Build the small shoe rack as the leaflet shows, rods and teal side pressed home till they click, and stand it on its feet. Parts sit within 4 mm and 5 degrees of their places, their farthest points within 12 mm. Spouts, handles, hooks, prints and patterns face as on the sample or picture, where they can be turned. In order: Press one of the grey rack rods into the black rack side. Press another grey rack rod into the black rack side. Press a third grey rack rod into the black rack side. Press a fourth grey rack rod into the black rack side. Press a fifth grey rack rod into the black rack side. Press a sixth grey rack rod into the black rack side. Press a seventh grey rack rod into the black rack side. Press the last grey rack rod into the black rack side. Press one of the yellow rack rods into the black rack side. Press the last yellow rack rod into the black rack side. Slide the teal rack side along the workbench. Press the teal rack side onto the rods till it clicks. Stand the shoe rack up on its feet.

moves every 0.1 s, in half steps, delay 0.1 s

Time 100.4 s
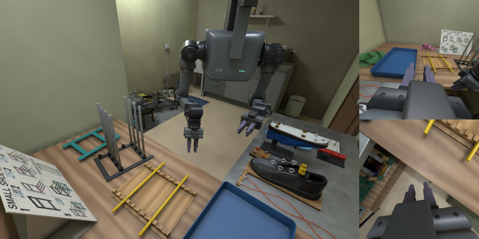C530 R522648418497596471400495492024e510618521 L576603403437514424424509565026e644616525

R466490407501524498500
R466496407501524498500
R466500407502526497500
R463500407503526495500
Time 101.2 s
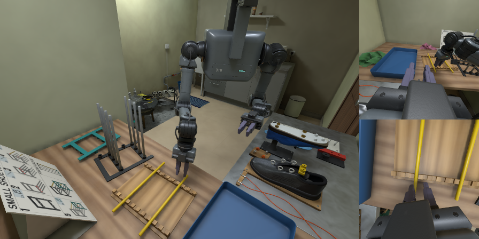C530 R507646377492597478405499531024e510612477 L576603403437514424424509565026e644616525

R460506422508530496500
R462510433506526495500
R472510453505520496500
R483508473504514498500
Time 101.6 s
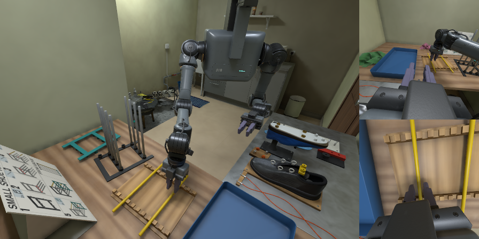C530 R498647359492599487414500551024e510600456 L576603402437514424424509565026e644616525

R491506489
hold
hold
hold
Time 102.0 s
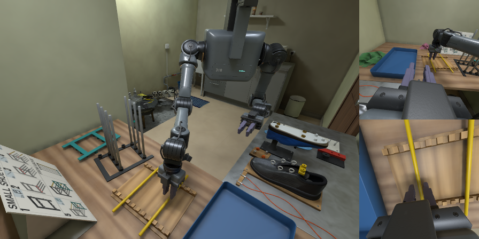C530 R495648355492599489417500556024e509596451 L576603403437514424424509565026e644616525

hold
R500508500501500498500
R502520501506500495500
R502534504510500493500
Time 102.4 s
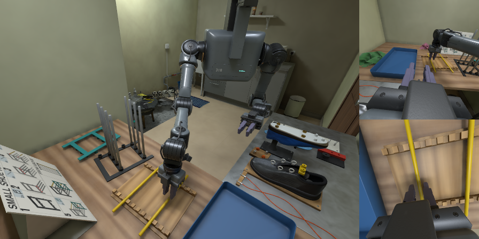C530 R495649355493599489417500556024e509596451 L576603403437514424424509565026e644616524

R502540504513500492500
R503534502511500491500
R502522501507500493500
R502512501504498498500
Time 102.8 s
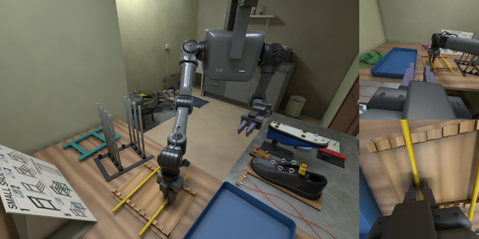C530 R496657356499600498417500556024e510591446 L576603403437514424424509565026e644616525

hold
hold
R500500500500502500476
hold
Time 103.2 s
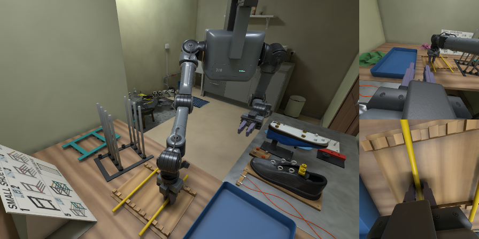C530 R496658356500600500417500555024e510589445 L576603403437514424424509565026e644616525

R500500500500500500500
hold
hold
hold
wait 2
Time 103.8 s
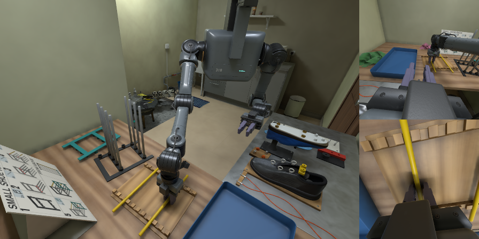C530 R496658356500600500417500556024e510589445 L576603403437514424424509565026e644616524

hold
hold
R500498500
R498490499497500500500
R495478497493500503500
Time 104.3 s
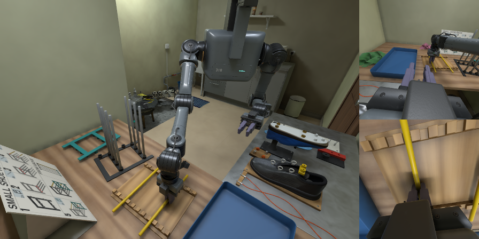C530 R496658356500600500417500556010e510589445 L576603403437514424424509565026e644616524

R489466495485498507500
R483454493477494508500
R475450494471492509500
R467448494467490508500
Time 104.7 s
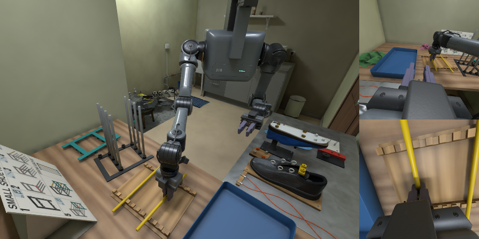C530 R494651355496599489416503554010e509596451 L576603402437514424424509565026e644616524

R466448500466490510500
R465446507466492513500
R469448512465494514500
R471450516465494514500
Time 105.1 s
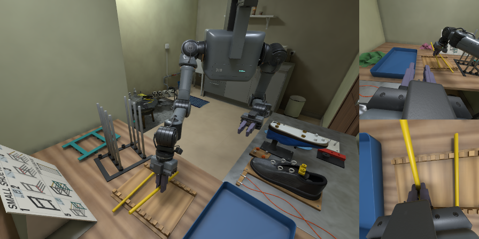C530 R487641355491594466412509547010e508605463 L576603402437514424424509565026e644616524

R474452523467494516500
R477454528467496516500
R480458532467496516500
R483462537467496516500
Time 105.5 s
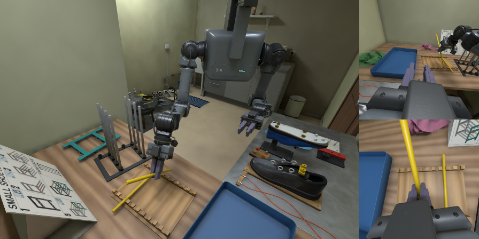C530 R480628360482578440409510540010e508612478 L576603403437514424424509565026e644616524

R484466543467498516500
R485468548466498517500
R488470555466496517500
R489474563466496517500
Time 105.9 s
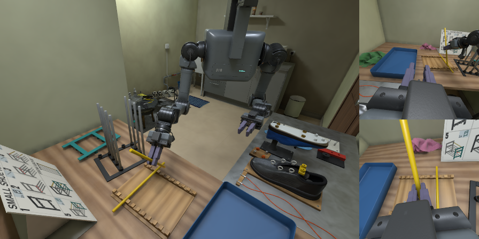C530 R477620370475557422407508535010e509618497 L576603402437514424424509565026e644616524

R489476573466498517500
R489478581467498518500
R488482589469498519500
R486486598472498519500
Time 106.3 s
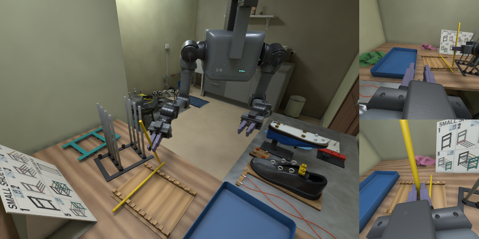C530 R474614386471531409405504531010e511618521 L576603403437514424424509565026e644616524

R483488603474500519500
R480488604476502517500
R473492603480502515500
R465494603483504513500
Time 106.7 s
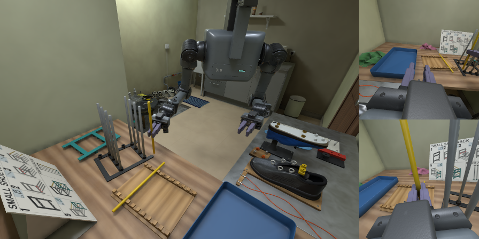C530 R470611409469508405405497531010e515609547 L576603403437514424424509565026e644616524

R456496599486504512500
R448498593490506510500
R437498585493506507500
R427500581494506505500
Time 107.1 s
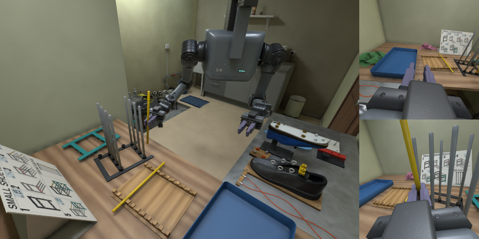C530 R461611431466495406407492535010e517598564 L576603403437514424424509565026e644616524

R417500571497504505500
R411498559
R404496542
R398494525501500498500
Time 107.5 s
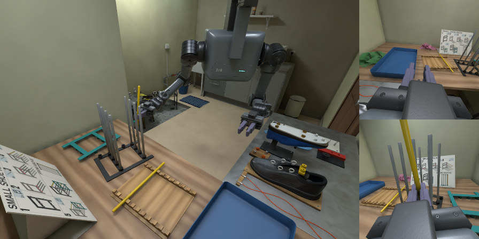C530 R443610447463492407408490537010e512591571 L576603403437514424424509565026e644616524

R396492504502500497500
R400494482501498496500
R407498458502496494500
R419502437503496492500
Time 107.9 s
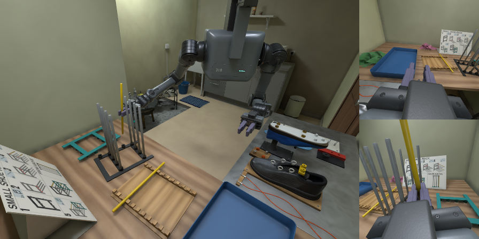C530 R420609449465493407407491536010e496592567 L576603403437514424424509565026e644616525

R434508421504498491500
R449512410503498490500
R461514403503496492500
R468516403505496493500
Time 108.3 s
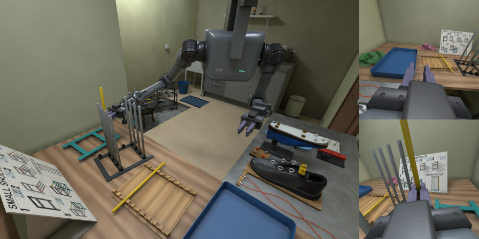C530 R405611432467497406406497533010e479596553 L576603403437514424424509565026e644616525

R474518420
R483520438501500498500
R491520464501500498500
R497514483
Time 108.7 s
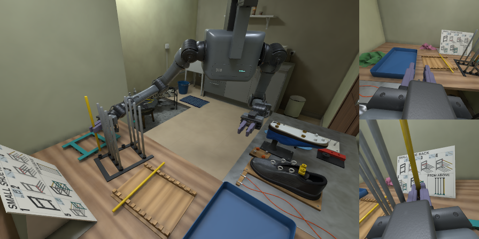C530 R399614414469499405405499531010e470598537 L575603402437514424424509565026e644616525

R500508497
hold
hold
hold
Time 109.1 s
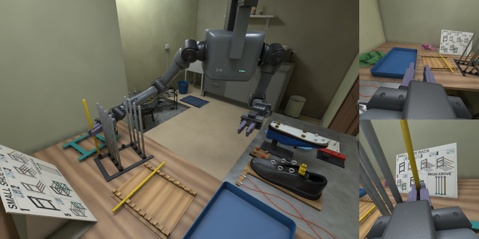C530 R398616412469500405405500531010e469599534 L576603403437514424424509565026e644616525

R500506500
R500514500
R501522498
R501526498
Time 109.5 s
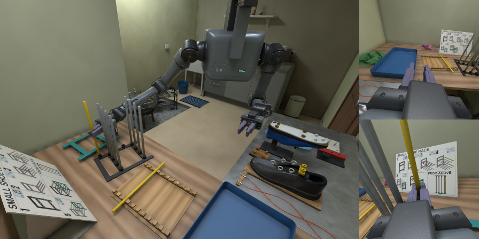C530 R398618412469500405405500531010e469599534 L576603403437514424424509565026e644616524

R502528501
R503526502
R502522504
R505524506
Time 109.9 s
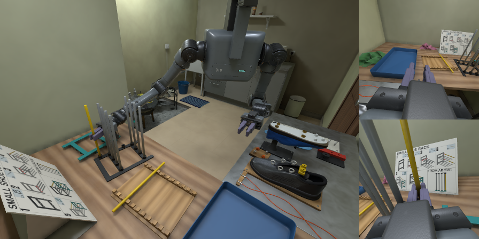C530 R398623412469499405405500531010e470600532 L575603402437514424424509565026e644616525

R507524505
hold
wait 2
R503510502504500498510
R500502500504500498516
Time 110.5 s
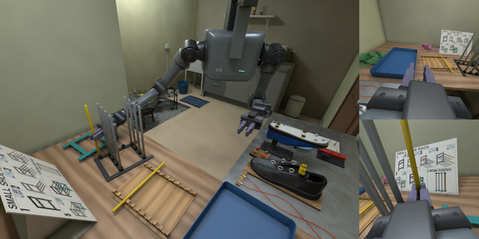C530 R398623412469498405405500531010e471601532 L575603402437514424424509565026e644616525

R500500500
hold
hold
R500498500
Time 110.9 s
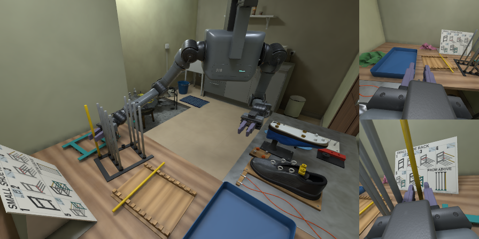C530 R398624412469499405405500531026e470600532 L576603403437514424424509565026e644616524

R503498512
R510496527
R519496548501500498500e516490550
R528496567504502498500
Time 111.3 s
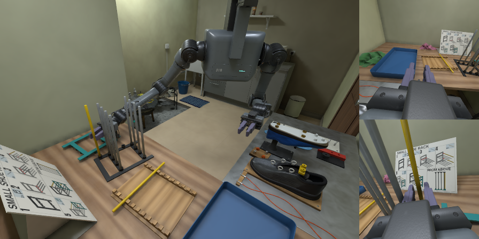C530 R399623414469500405405500531026e471600535 L576603402437514424424509565026e644616524

R539500580507502497500
R548508584510504497500
R555512584514506498500
R561512583517508497497
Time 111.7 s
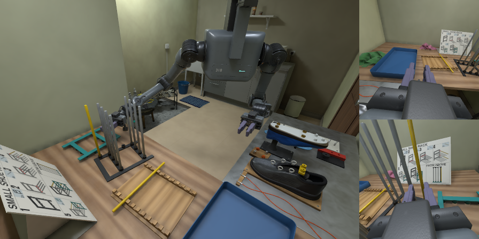C530 R408623431467506406406500533026e480596552 L576603403437514424424509565026e644617524

R569516576517508497500
R574520565515508496500
R582526544515508496500
R588532521518508496500
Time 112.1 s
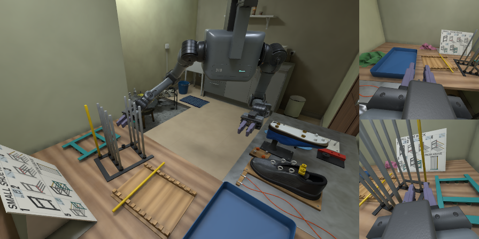C530 R423627449461519410408498539023e495590568 L576603403437514424424509565026e644616524

R592534492518508496500
R590532471516508494500e547518492
R585528450517508493500
R579524438517506493500
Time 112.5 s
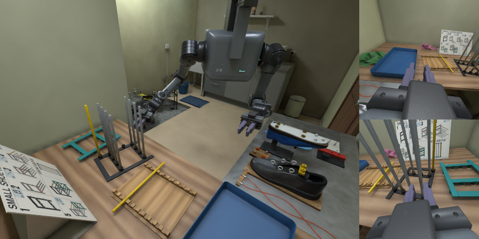C530 R443634449456532416411495545023e508591571 L576603403437514424424509565026e644616524

R574520428517506493500
R569518424519506491500
R565516419520504490500
R559516417521504488500
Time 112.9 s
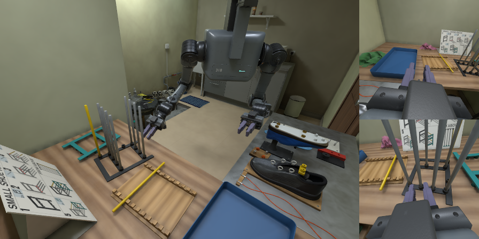C530 R460639433454546424413494549023e517602559 L576603403437514424424509565026e644616525

R550518413523504485500
R542520410524504483500
R528520409526502481500
R516516413526502477500
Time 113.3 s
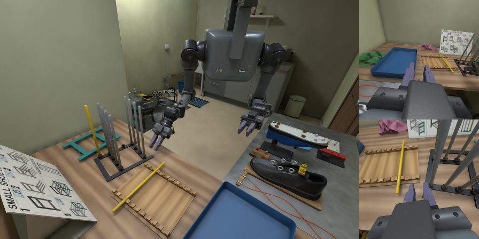C530 R471643414458563434414495550023e522615535 L576603403437514424424509565026e644616525

R501508420527502475500
R489502426529502477500
R482500433529504477500
R477500437529506477500
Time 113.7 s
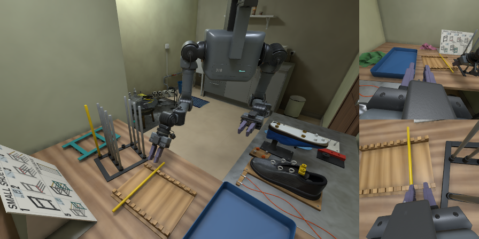C530 R473645396470581450414499551023e514619506 L576603403437514424424509565026e644616525

R478502442530506479500
R480506446531504481500
R483512451530504482500
R487512456527504483500
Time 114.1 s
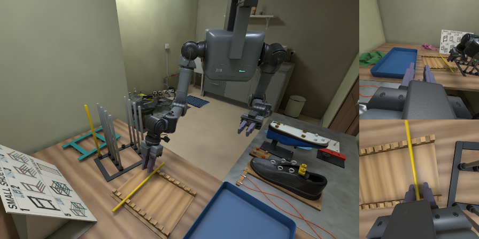C530 R468646382483594472416501554023e503613480 L576603403437514424424509565026e644616525

R494512471521502488500
R497508483513502492500
hold
hold
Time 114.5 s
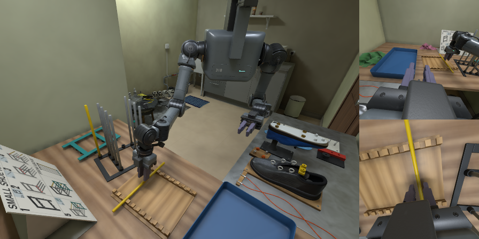C530 R466648375492599488417500556023e500604464 L576603402437514424424509565026e644616524

hold
hold
R500510500504500498500
R502520501508500496500
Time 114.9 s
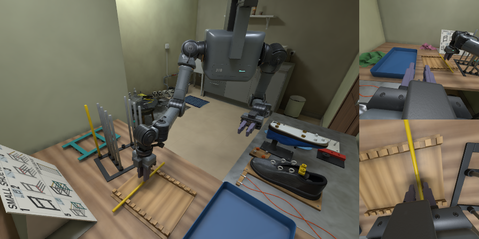C530 R466648375492599488417500556023e500604464 L576603403437514424424509565026e644616524

R502532501510498493500
R503540502511498491500
R503536502510500493500
R502524501508500496500
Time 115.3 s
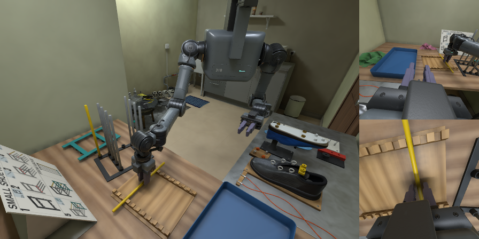C530 R466655376498600496417500556023e501602460 L576603403437514424424509565026e644616524

R502512501505500496500
R500502500
hold
R499500502500500500477
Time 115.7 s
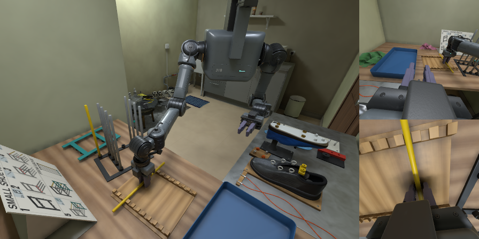C530 R467658376500600500417500556023e501600458 L576603403437514424424509565026e644616524

hold
R500500500
hold
hold
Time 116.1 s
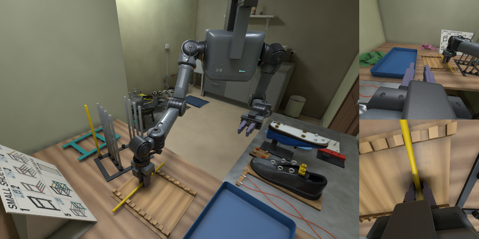C530 R467658376500600500417500556022e501600458 L576603403437514424424509565026e644616524

hold
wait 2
R500498500
R500490500496500502500
R498480496492500504500
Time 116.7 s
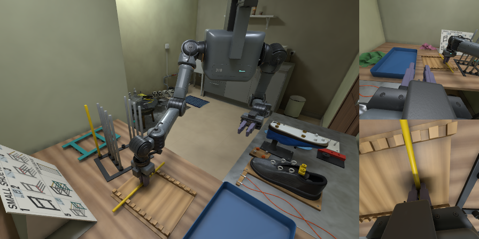C530 R467658376500600500417500556010e501600458 L576603403437514424424509565026e644616524

R495464489487500508500
R491448481480500510500
R489444477472498512500
R489442477468498514500
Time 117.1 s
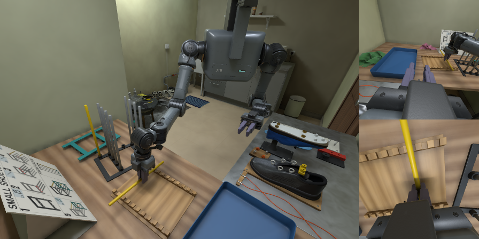C530 R465649373494599487417502555010e501603461 L576603402437514424424509565026e644616524

R493444483467500516500
R494444488466500517500
R496446499467498518500
R501448508469498519500
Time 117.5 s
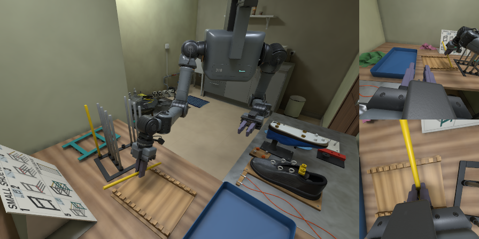C530 R464636369482591462416506553010e505608469 L576603402437514424424509565026e644616524

R507454517469500519500
R511458525469500519500
R513462534470500521500e542526572
R514464542470500521500e545522579
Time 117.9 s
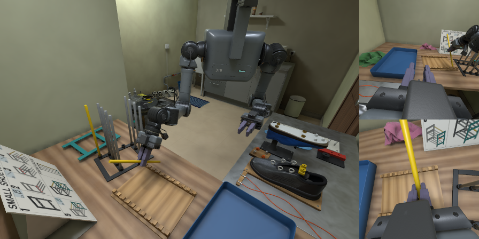C530 R465627373471577444415506552010e510614482 L576603402437514424424509565026e644616524

R514468549469502522500e542520589
R514472557471502523500e539514600
R515474565471502523500
R514476574471502523500
